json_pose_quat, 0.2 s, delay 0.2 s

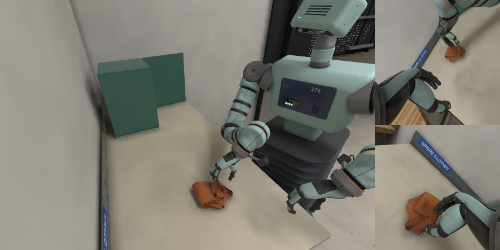R 484 -59 78, 1 -1 -100, 85 -52 2, 35, tips 13 15 104, 18 63 106, 3 64 105. L 447 181 134, 4 -3 -100, -73 68 -5, 40, tips 13 -13 105, 18 -66 105, 3 -66 105. Base. Camera 864 229 590, -53 -68 -51, -77 63 -4
{"right": {"position": [0.484, -0.059, 0.078], "rotation": [0.009, 0.872, 0.490, 0.004], "gripper": 0.035, "thumb": [0.013, 0.015, 0.104], "index": [0.018, 0.063, 0.106], "middle": [0.003, 0.064, 0.105]}, "left": {"position": [0.447, 0.181, 0.134], "rotation": [0.012, -0.399, 0.917, -0.024], "gripper": 0.040, "thumb": [0.013, -0.013, 0.105], "index": [0.018, -0.066, 0.105], "middle": [0.003, -0.066, 0.105]}, "base": [0.000, 0.000, 0.000]}

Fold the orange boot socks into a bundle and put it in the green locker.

{"right": {"position": [0.527, -0.084, 0.080], "rotation": [0.004, 0.883, 0.469, 0.003], "index": [0.018, 0.064, 0.105]}, "left": {"position": [0.448, 0.181, 0.134], "thumb": [0.013, -0.012, 0.104]}}
